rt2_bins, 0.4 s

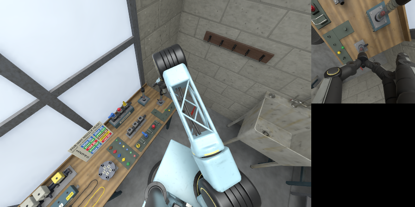R 666 500 224, 4 5 -100, 65 76 6, 7, tips 0 -17 175, 30 104 173, 0 14 177, -30 104 173. Base. Head 27 59. Camera 1 234 1171, 46 23 -86, 45 -89 0

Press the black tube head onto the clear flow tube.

0 128 128 128 128 128 128 238 128 122 129 128 129 128 128 137 130 128 129 128 128 128 128 128 128
